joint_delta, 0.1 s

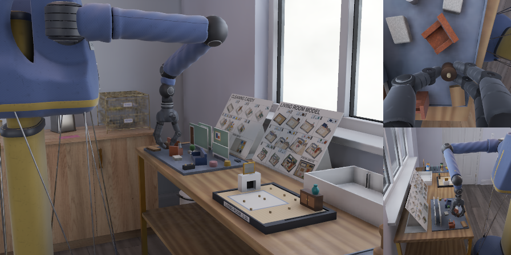R joints 88 -4 -115 107 -67 -7 8, 489 204 54, -3 -1 -100, -98 -20 3, 21, tips 0 -22 176, 15 22 178, -15 21 178. Torso joints 809. Base. Camera 196 -1858 508, 19 96 -18, 98 -20 -2

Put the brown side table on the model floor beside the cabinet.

R509503509509493508506485t500508497i500492497m500495498 B500500500
